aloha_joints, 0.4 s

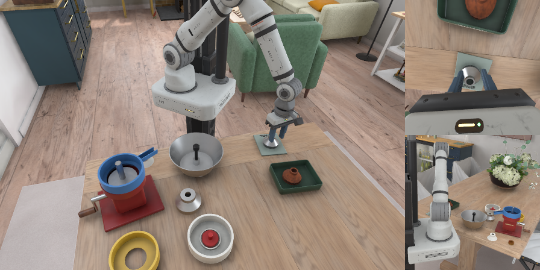R joints -79 38 106 0 36 26, 157 514 78, 0 0 -100, 80 -60 0, 41. Torso joints 485. Base. Camera 972 600 756, -67 -35 -66, -47 88 0
[-1.382, 0.667, 1.855, 0.008, 0.621, 0.446, 0.38, 0.485, 0.000, 0.000, 0.000]

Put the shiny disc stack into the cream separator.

[-1.422, 0.623, 1.946, 0.013, 0.578, 0.480, 0.38, 0.484, 0.000, 0.000, 0.000]
